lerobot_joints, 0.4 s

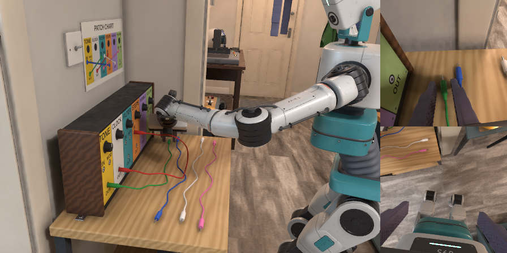R joints 157 1 -108 69 -23 104 -115, 304 28 427, 0 0 -100, 0 -100 0, 128. L joints 62 52 -64 72 110 -58 -57, 616 250 24, 35 -63 -70, -87 -49 0, 27. Torso joints 327. Camera 27 1216 499, 43 -83 -35, -88 -47 4
{"right_j1.pos": 157.1, "right_j2.pos": 1.3, "right_j3.pos": -107.5, "right_j4.pos": 68.7, "right_j5.pos": -22.9, "right_j6.pos": 104.0, "right_j7.pos": -114.8, "right_grip.pos": 100, "left_j1.pos": 61.9, "left_j2.pos": 52.5, "left_j3.pos": -64.1, "left_j4.pos": 72.0, "left_j5.pos": 110.1, "left_j6.pos": -57.7, "left_j7.pos": -56.6, "left_grip.pos": 21, "t1.pos": 326.6}

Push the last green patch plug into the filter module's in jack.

{"right_j1.pos": 157.1, "right_j2.pos": 1.3, "right_j3.pos": -107.5, "right_j4.pos": 68.6, "right_j5.pos": -22.9, "right_j6.pos": 104.1, "right_j7.pos": -114.8, "right_grip.pos": 100, "left_j1.pos": 61.0, "left_j2.pos": 51.9, "left_j3.pos": -63.9, "left_j4.pos": 71.1, "left_j5.pos": 110.1, "left_j6.pos": -57.1, "left_j7.pos": -57.7, "left_grip.pos": 0, "t1.pos": 326.6}
